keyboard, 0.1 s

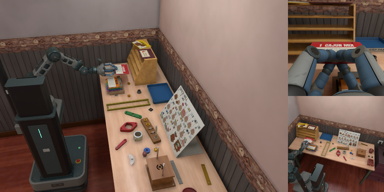R -232 1051 1739, 98 5 18, 10 70 -71, 6, tips 0 -12 156, 12 0 156, 0 13 156, -13 0 156. Base. Camera 1184, 1 61 79, 100 -1 0

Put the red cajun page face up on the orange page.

> a11 r6 s19 j1 x6
